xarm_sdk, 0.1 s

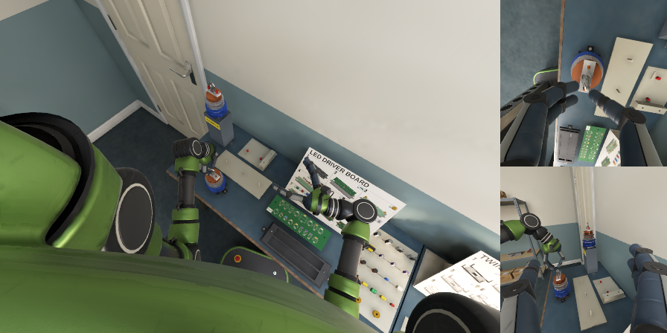R 418 -12 398, 53 85 0, 85 -53 0, 126, tips 0 -75 146, 12 74 147, -12 74 147. L 425 324 215, -5 2 -100, 97 -25 -6, 14, tips 0 16 145, 12 -15 147, -12 -15 146. Camera 92 22 1025, 43 15 -89, 33 -94 0
right.set_servo_cartesian([417.6, -11.7, 397.7, 52.2, -90.0, -174.2])
right.set_gripper_position(850)
right.move_thumb(0.0, -74.9, 145.6)
right.move_index(11.5, 73.7, 146.7)
right.move_middle(-11.5, 73.7, 146.7)
left.set_servo_cartesian([424.5, 324.1, 215.1, -176.8, -0.1, 75.7])
left.set_gripper_position(94)
left.move_thumb(0.0, 16.1, 145.2)
left.move_index(11.5, -14.8, 146.8)
left.move_middle(-11.5, -15.1, 146.4)

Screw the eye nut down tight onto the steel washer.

right.set_servo_cartesian([417.7, -12.0, 397.7, 2.1, -90.0, -124.1])
right.move_thumb(0.0, -74.8, 145.6)
right.move_index(11.5, 73.6, 146.8)
right.move_middle(-11.5, 73.6, 146.8)
left.set_servo_cartesian([426.6, 323.6, 200.3, -179.8, 0.0, 92.3])
left.set_gripper_position(93)
left.move_thumb(0.0, 16.2, 145.2)
left.move_index(11.5, -14.1, 146.2)
left.move_middle(-11.5, -14.9, 146.3)
